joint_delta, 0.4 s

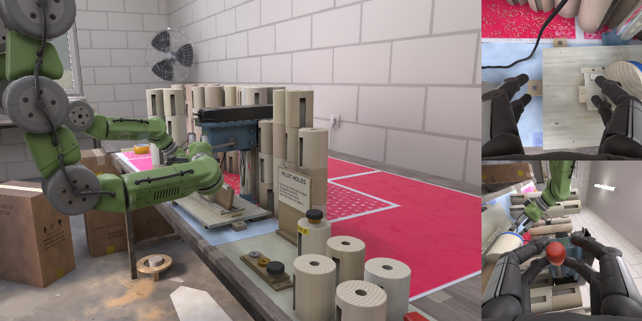R joints 9 -8 10 89 118 -79 -66, 537 -36 255, 53 84 10, -1 -11 99, 31, tips 18 -25 146, 18 22 146, -18 8 141, -18 -25 147. L joints 6 10 46 25 34 -59 74, 702 202 75, 54 -18 -82, -31 -95 1, 104, tips 18 60 146, 18 -60 147, -18 -60 146, -18 60 147. Torso joints 732. Base. Camera -152 -965 466, 67 71 -22, 72 -69 -2

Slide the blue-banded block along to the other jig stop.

R500469576568389505801503t500500500i500503501m500512504r500500500 L500501499500500501499501i500499500m500499501r500499500 B500500500
